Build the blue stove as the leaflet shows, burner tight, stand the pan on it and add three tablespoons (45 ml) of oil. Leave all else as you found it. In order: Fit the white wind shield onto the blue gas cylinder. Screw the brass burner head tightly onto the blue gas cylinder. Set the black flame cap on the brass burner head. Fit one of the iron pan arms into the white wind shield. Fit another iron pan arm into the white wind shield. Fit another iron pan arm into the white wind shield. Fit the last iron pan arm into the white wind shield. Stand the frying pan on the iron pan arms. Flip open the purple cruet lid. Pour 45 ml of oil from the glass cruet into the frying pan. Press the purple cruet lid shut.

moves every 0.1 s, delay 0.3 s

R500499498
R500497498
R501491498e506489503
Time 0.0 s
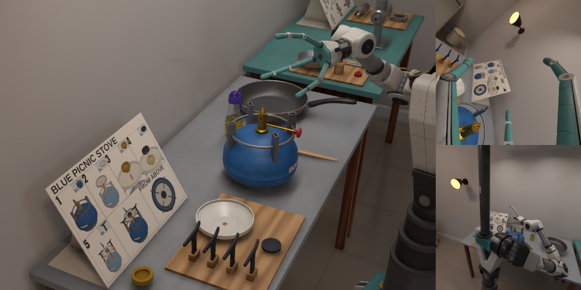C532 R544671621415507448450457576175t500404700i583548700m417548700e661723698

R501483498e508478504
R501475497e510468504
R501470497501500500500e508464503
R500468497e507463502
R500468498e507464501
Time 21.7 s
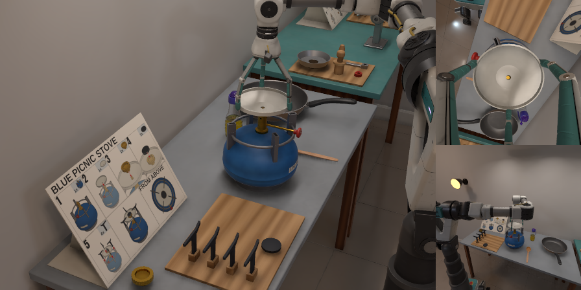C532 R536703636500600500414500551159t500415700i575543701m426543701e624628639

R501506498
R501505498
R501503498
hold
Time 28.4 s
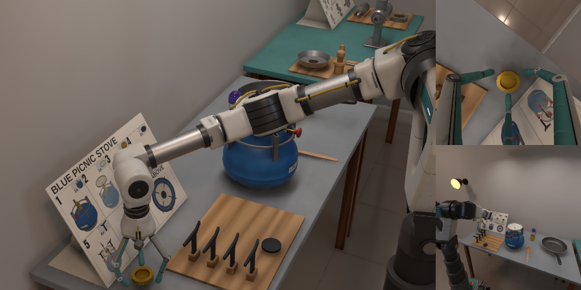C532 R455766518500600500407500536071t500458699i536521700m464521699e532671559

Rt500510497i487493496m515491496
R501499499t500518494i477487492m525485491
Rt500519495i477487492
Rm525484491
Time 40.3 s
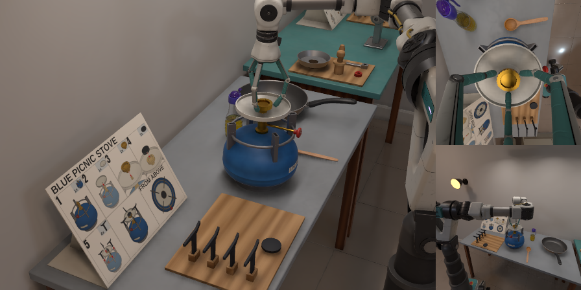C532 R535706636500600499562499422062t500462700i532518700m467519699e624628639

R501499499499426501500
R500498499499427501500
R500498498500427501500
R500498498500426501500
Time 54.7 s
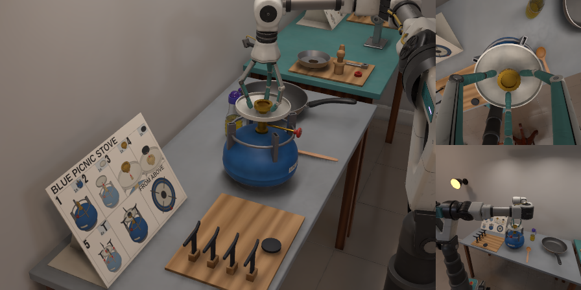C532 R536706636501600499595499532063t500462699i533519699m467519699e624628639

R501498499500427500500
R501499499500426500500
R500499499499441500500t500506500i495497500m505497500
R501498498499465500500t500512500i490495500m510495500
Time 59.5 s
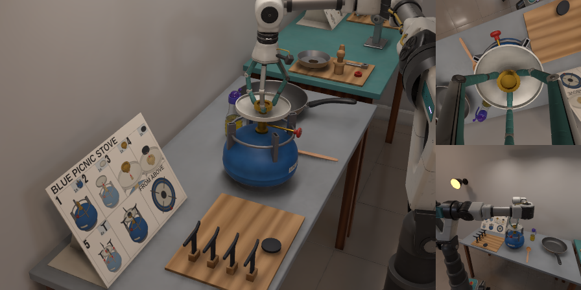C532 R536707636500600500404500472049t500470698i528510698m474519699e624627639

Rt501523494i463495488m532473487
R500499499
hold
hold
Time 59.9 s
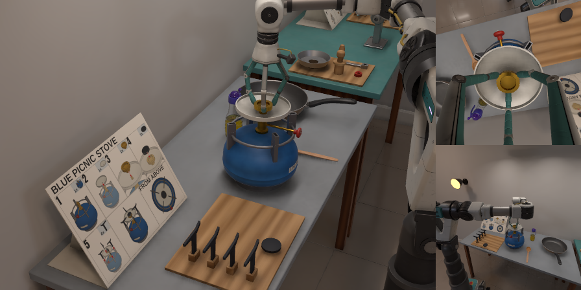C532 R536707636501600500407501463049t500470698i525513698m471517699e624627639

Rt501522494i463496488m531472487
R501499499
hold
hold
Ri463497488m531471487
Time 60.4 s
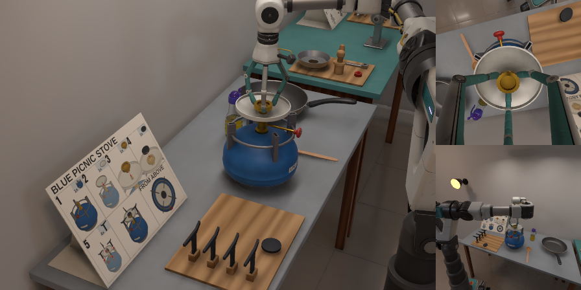C532 R536707636501600500407501463049t500470698i525513698m470517699e625626639

R500498500t500515496i474495492m524481492
R499498501t500504499i492499498m507494498
R498498501t500499500i501500500m499500500
R498498501t500499500i501501500m499500500
Rt500499500i500502500m498500500
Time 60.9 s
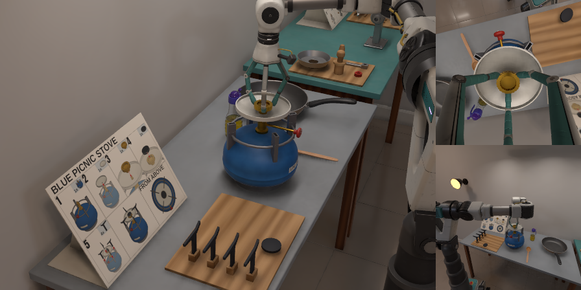C532 R536707636500600500407500462049t500471698i525514698m470517699e625626639

Rt500498500i499502500m497501500
Rt500495500i503505500m495503500
Rt500493501i505506500m497502500
Rt500495501i505506500m499500500
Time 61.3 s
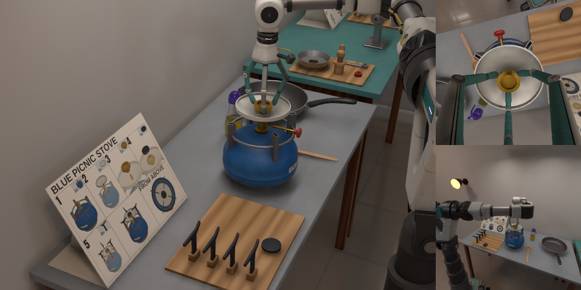C532 R536707636501600500407501463054t500468698i529514699m469518699e624627639

Ri502502501
hold
hold
R501496499i500499500
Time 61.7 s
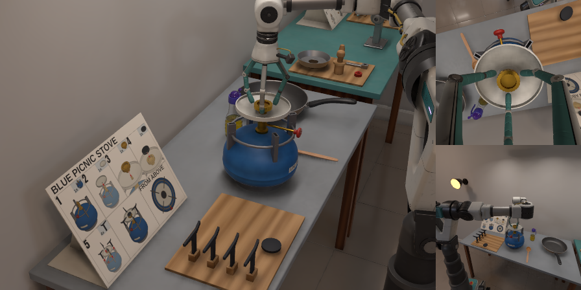C532 R536707637500600500407500463066t500461699i534520699m465520699e624627639

R501490499
R501481498t500497501i503501500m498502501
R501473494500499500500
R501469487500497500500t500498500
R502474470500493500500
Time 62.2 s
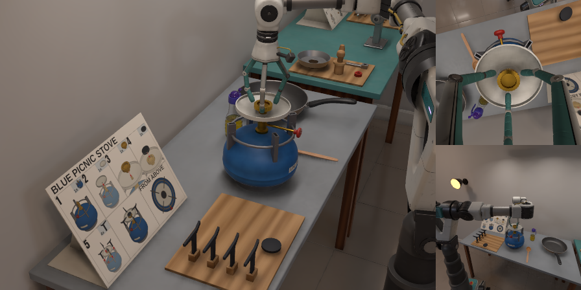C532 R536705637500600500407501463066t500461699i534520700m465519699e624627639

R502482452500489500500
R503494434500485500500
R503503423500482500500
R503512419500480500500
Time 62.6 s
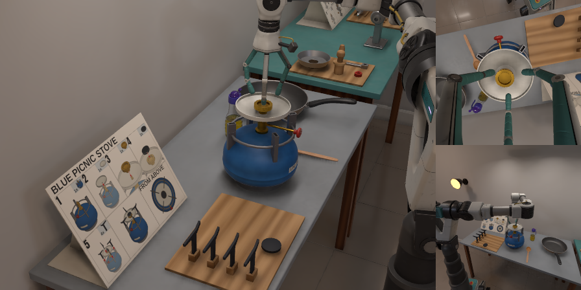C532 R536696631500600500409500459071t500458699i537521700m464521700e625626639

R503518419500478500500
R503523420500477500500
R503528422499477499500
R504533424499477499500
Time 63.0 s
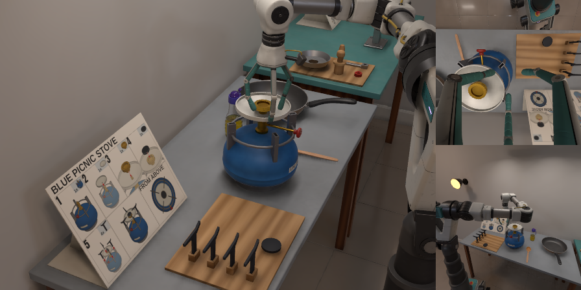C532 R537698606500600501420500440071t500458699i537521700m464521700e619635640

R504539427499477500500
R504544431500477500500
R504550435500477500500
R503556441500478500500
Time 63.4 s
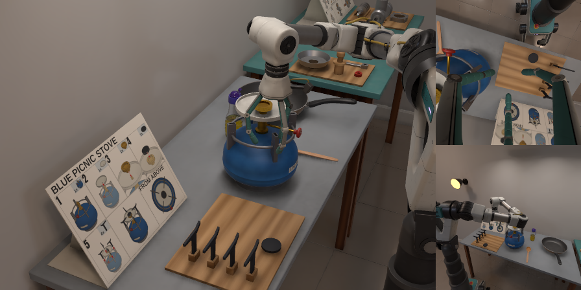C532 R538708580500600501439501421071t500458699i537521700m464521700e605654636

R502563449499479500500
R502569459499481501500
R502571470499483501500
R502563482500489501500
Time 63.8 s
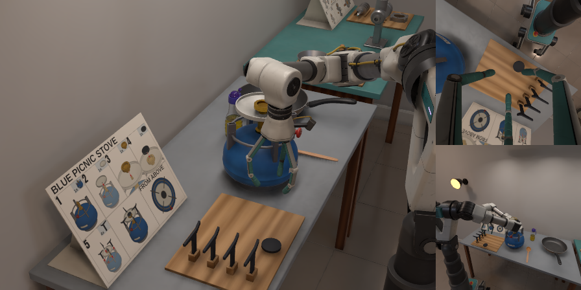C532 R539726558500600501462501407071t500458699i537521700m464521700e593672626

R502548491
R502528496
hold
hold
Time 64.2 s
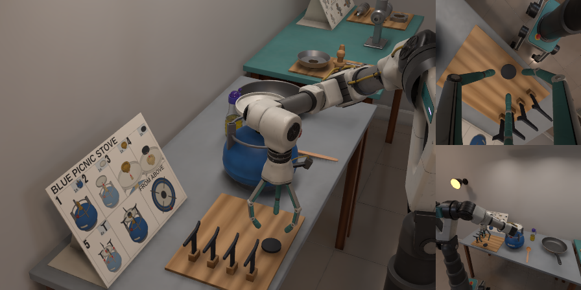C532 R540750549500600500480500402071t500458699i537521700m464521700e593683619

R500499499
hold
R500502499
R500515500500499500500
R500529501
R500534501
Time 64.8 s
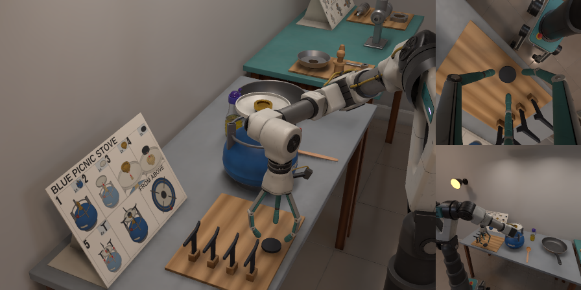C532 R540755548500600500480500402071t500458699i537521700m464521700e594686618

R501530500
R500518499
R501508499
hold
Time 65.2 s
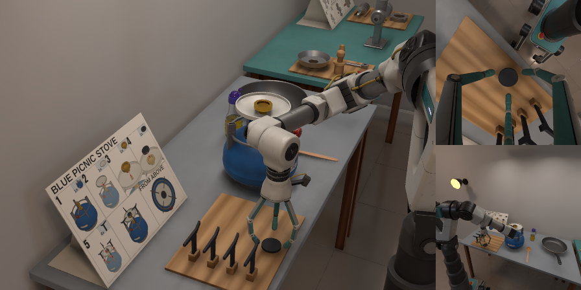C532 R540763549500600500481500402071t500458699i537521700m464521700e596687617

Rt500503500i497498500m503498500
Rt500509500i492496500m508495500
Rt500512500i489494500m511494500
Rt500512500i489494500m510494500
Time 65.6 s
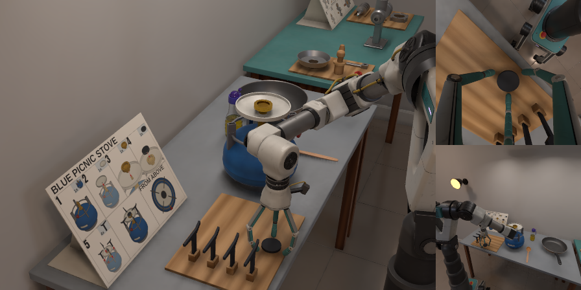C532 R540767549500600500481500402071t500458699i537521700m464521700e597689616

Rt500503499i495497498m505497498
Rt500506498i491495497m510494497
Rt500511497i485491495m517490495
Rt500513497i484491496m517490495
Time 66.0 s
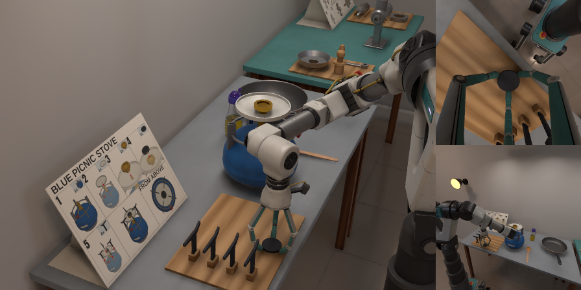C532 R540767549500600500481500402050t500469700i527516700m472516700e597689616

hold
Rm516490495
hold
hold
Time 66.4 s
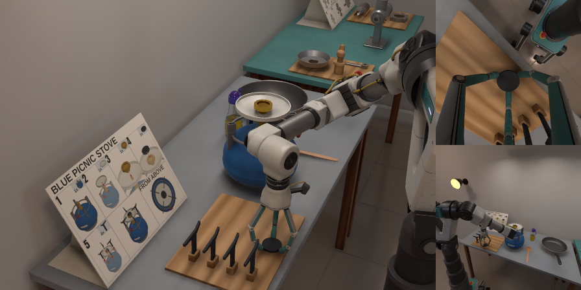C532 R540767549500600500481500402048t500469699i526515699m474516699e597689616

R501492499e498493505
R501482499500501500500
R500462501500505500500
R500444503499510500500
R500430510500514500500
R500425517500516499500i485492496m515489495
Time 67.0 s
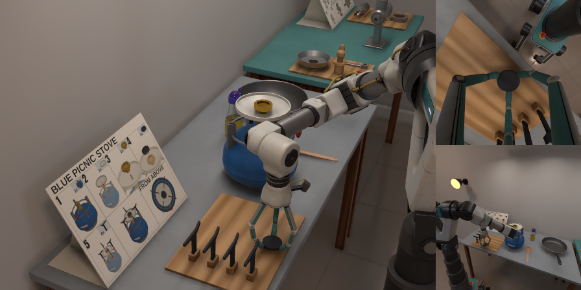C532 R540764549500600500480500402048t500469699i526515699m474516699e596687617

R500425525500518499500
R499427532500520499500
R500432540500521500500
R499436546500521500500
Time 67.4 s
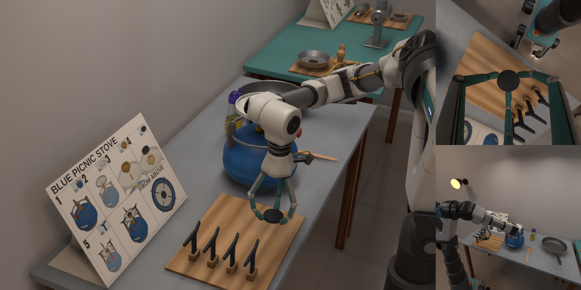C532 R539741553500600500465500406048t500469699i526515699m473515699e594681621

R499442553501521500500
R498447558501522499500
R499453563500522499500
R499458566500522500500
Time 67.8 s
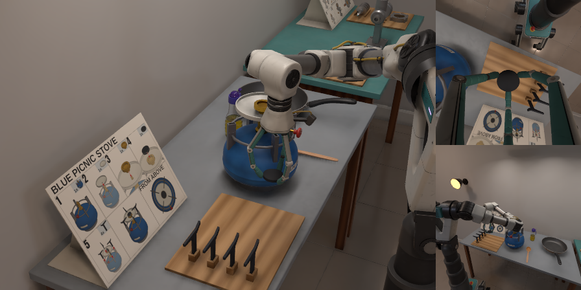C532 R539718567500600499443499418048t500469699i526515699m473515699e597669629

R499463570500521500500
R498468571501521500500
R497474574501520500500
R497480575501519500500
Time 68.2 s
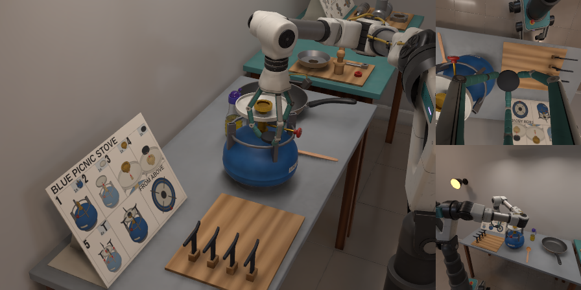C532 R538703589500600499424500436048t500469699i526515699m473515699e608652637

R498487575501517500500
R498495571501515500500
R498505558501511501500
R499513542501507501500
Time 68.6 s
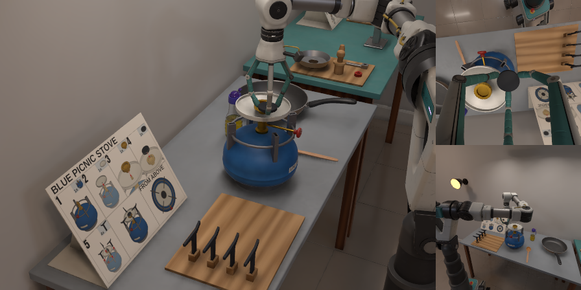C532 R537695615501600499411500455048t500469699i526515699m473515699e620634640

R500516523
R501515509501501500500
R500509501
hold
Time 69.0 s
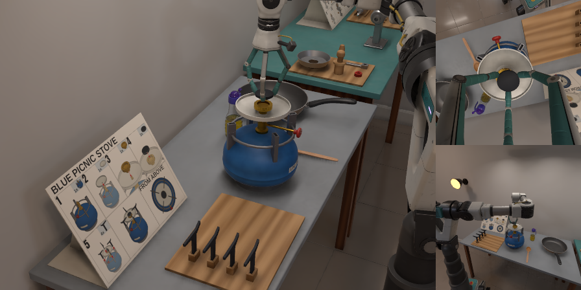C532 R536697635500600499406500467048t500469699i526515699m473515699e625625639

hold
hold
R501499498
R501501498
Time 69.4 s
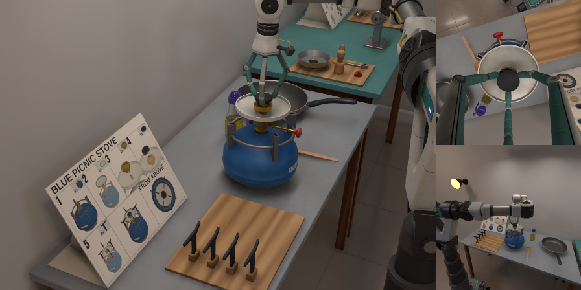C532 R536701636500600500405500467048t500469699i526515699m473515699e625625639

R501503498
R500504498
R500504498
R500504499
R501503499
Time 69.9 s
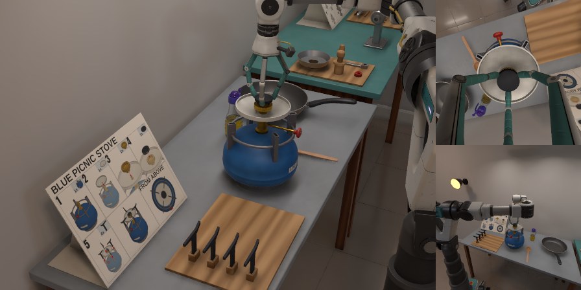C532 R536701636500600500405500467048t500469699i526515699m473515699e625625639

R501503499
R501503498
hold
hold
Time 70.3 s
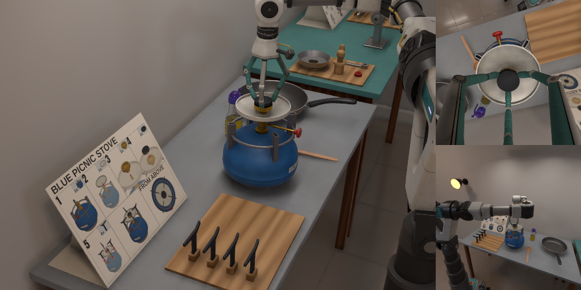C532 R536703636500600500405500467048t500469699i526515699m473515699e625626639

hold
Rt500509498i489493497m511491497
Rt500503499i496498499m504497499
Rt500499500i501500500m500501500
Rt500499500i501501500m499501500
Rt500498500i502501500m499501500
Rt500498500i502501500m498501500
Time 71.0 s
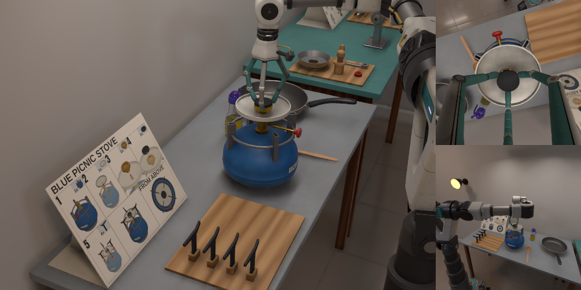C532 R536704636500600500405500467049t500468699i526515699m472515699e625626639

Rt500495500i505503500m496502500
Rm496502500
hold
hold
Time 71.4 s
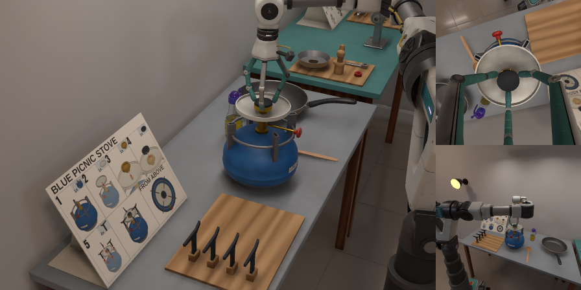C532 R536704636500600500405500467055t500466699i529517699m471517699e625626639

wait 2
R501498499
R501492499
R500484498
R500475496500498500500
R500472491500495500500t500502500i498499500m502499500
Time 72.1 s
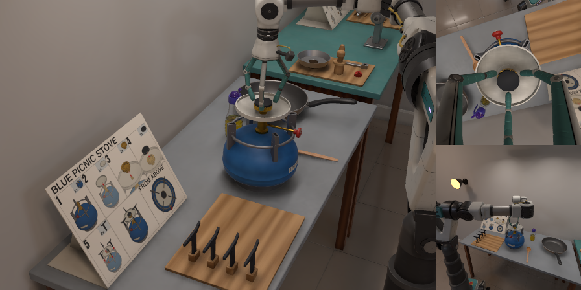C532 R536704636500600500405500467062t500462699i533519699m467519699e625625639

R499477479500490500500t500507500i493496500m507496500
R498487464500484500500t500511500i490494500m510494500
R496499446500475500500t500511500i490494500m510494500
R495508434500467500500t500510500i490494500m510494500
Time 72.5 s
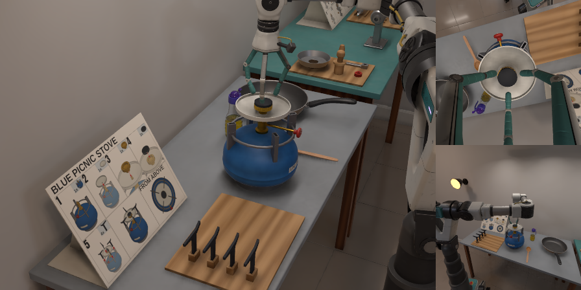C532 R536697635500600500407500464060t500464699i532518699m468518699e625625639

R494513427500461500500t500501501i499500500m501500500e474546498
R494516425500458500500t500504499i494497498m506497498e468547495
R494519425500455500500t500501500i499499500m502499500
R494520425500454500500t500504501i498498501m503498501e462541490
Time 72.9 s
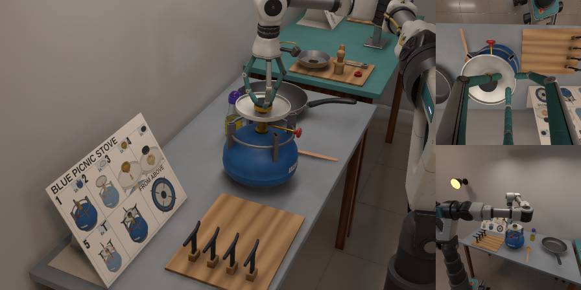C532 R534697617500600500422500438031t500478699i519511699m481511699e621633640

R494522426500452500500t500502501i499499501m502499501e460534488
R494522426500451500500t500499500i500501500m500499500e457525487
R495524427500451500500t500506498i492496498m508495498e456520485
R495525427500451500500t500503500i499499500m501500500e454517483
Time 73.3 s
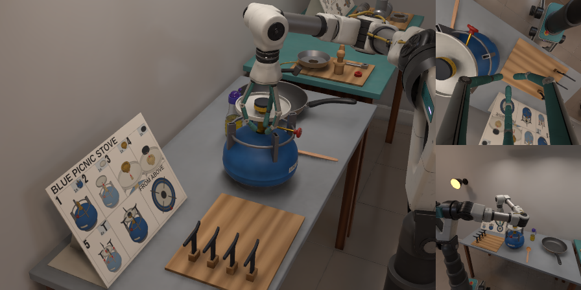C532 R532704592500600500464500407027t500480700i517510699m483510700e608651637

R495526428500452500500t500504499i496497499m505498499e453517479
R495527428499453500500t500499501i502501501m497502501e452515476
R495528429499455500500i502501501e453519471
R496530429499456500500e455523466
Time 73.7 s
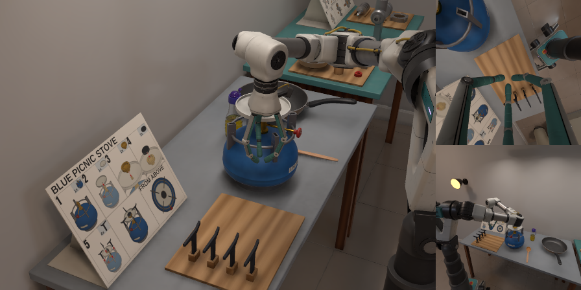C532 R530712567500600501522501402018t500484699i513508698m488507699e591660631

R496532431500458500500
R496533433500461500500
R496534439500469501500
R497534449499477501500
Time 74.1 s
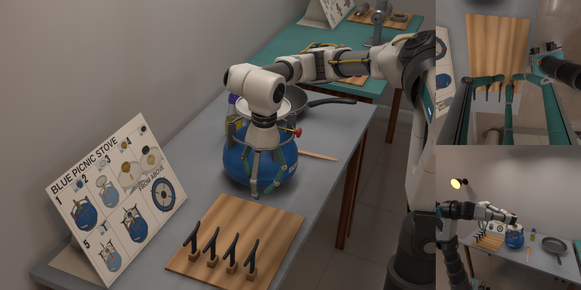C532 R528723543500600500569500428021t500483699i515508699m486508699e572667620

R498529466499486501500
R500523482
R500513493
hold
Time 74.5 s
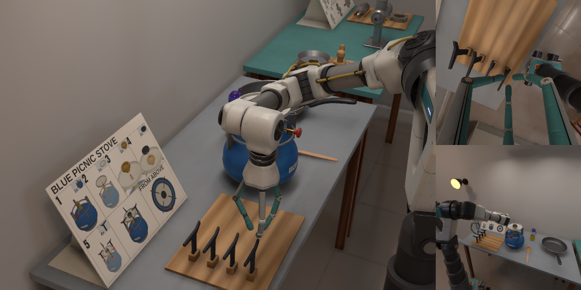C532 R527735523500600500590500457021t500483699i515508699m486508699e560676605

hold
hold
hold
hold
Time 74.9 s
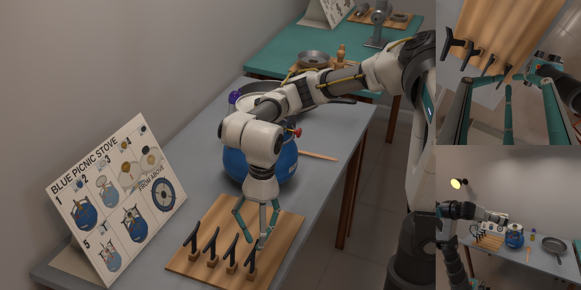C532 R527740520500600500592500460021t500483699i515508699m486508699e559679602

R501499499
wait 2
R499510502501501500500
R496520504501502500500
R496525504
R498521501
R500513499
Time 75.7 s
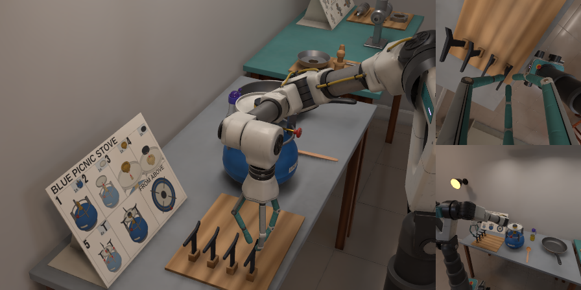C532 R526741521500600500592500460021t500483699i515508699m486508699e559679602

R501506499
hold
Rt500503500i498499500m502499500
Rt500505500i496498500m504497500
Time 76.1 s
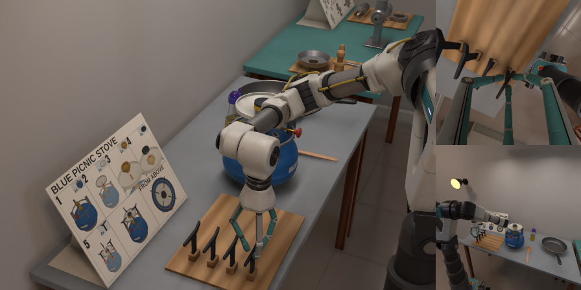C532 R525748522500600500591500459021t500483699i515508699m486508699e561681602

Rt500505500i496498500
Rt500505500i496498500m504497500
Rt500505500i496498500m504498500
Rt500501500i496498500m505498500
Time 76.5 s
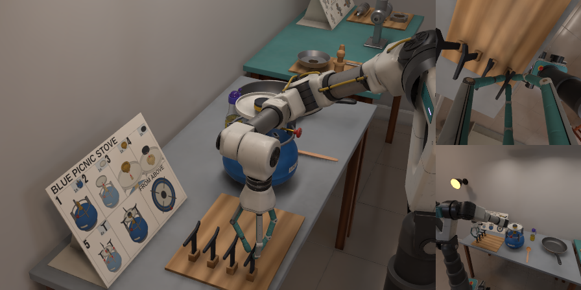C532 R525748522500600500591500459014t500487699i512507699m488507699e562681603

Rt500499500i496497500m500500499
Ri495496500m499500500
Ri499499500m498500500
Rt500511496i490494495m512492496
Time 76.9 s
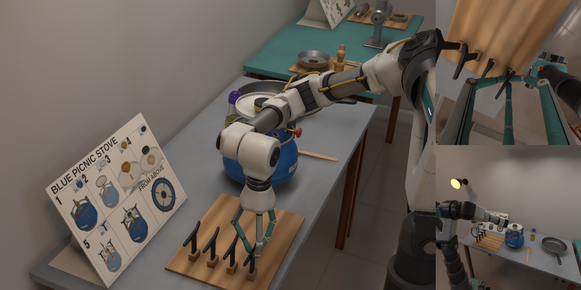C532 R526748522500600500591500459008t500489700i509506700m492506700e562681603

Rt500521492i480487489m524486489
Rt500527488i473482484m530482484
Rm526483485
Ri474481485m525482486
